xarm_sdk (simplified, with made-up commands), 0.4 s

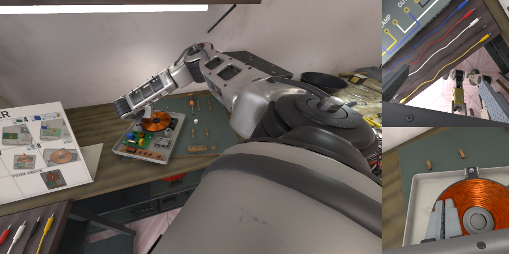R 564 -325 881, 40 -58 -71, -82 -57 1, 3. L 403 295 1081, 0 0 -100, 0 -100 0, 110. Base. Head -52 45. Camera 90 -64 1290, 44 -56 -71, -79 -62 0
right.set_servo_cartesian([564.4, -324.9, 880.8, 179.6, -44.6, -55.0])
right.set_gripper_position(21)
left.set_servo_cartesian([403.1, 295.2, 1080.9, 179.9, 0.0, 0.0])
left.set_gripper_position(850)
base.move(0.0, 0.0, 0.0)
head.move(-52.0, 44.9)

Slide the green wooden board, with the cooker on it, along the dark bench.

right.set_servo_cartesian([570.5, -347.3, 902.6, 179.4, -41.6, -53.9])
right.set_gripper_position(199)
left.set_servo_cartesian([403.0, 295.1, 1080.9, 179.9, 0.0, 0.0])
base.move(0.1, -0.2, 0.0)
